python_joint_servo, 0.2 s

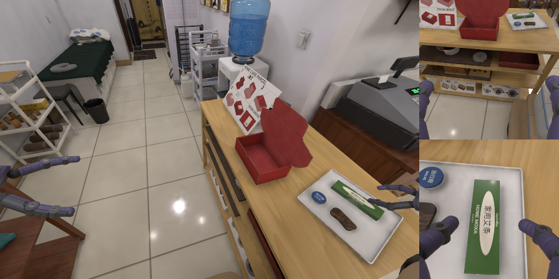R joints -31 74 4 39 -40 55 119, 229 -700 89, 66 24 -71, 34 -94 0, 70, tips 0 -44 146, 0 42 146. L joints 41 62 -19 111 -71 29 148, 375 219 334, 16 -87 -47, -98 -19 1, 126, tips 0 75 146, 0 -74 147. Torso joints 568. Base. Camera 95 -24 653, 71 -19 -68, -27 -96 0
right.servo_j([-0.546, 1.289, 0.072, 0.672, -0.705, 0.955, 2.071])
right.gripper.move(0.070)
right.move_thumb(0.000, -0.044, 0.146)
right.move_index(0.000, 0.042, 0.146)
left.servo_j([0.707, 1.089, -0.331, 1.942, -1.233, 0.502, 2.584])
left.gripper.move(0.126)
left.move_thumb(0.000, 0.075, 0.146)
left.move_index(0.000, -0.074, 0.147)
torso.move(0.568)
base.move(0.000, 0.000, 0.000)

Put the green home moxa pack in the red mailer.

right.servo_j([-0.459, 1.265, -0.048, 0.668, -0.627, 0.946, 2.119])
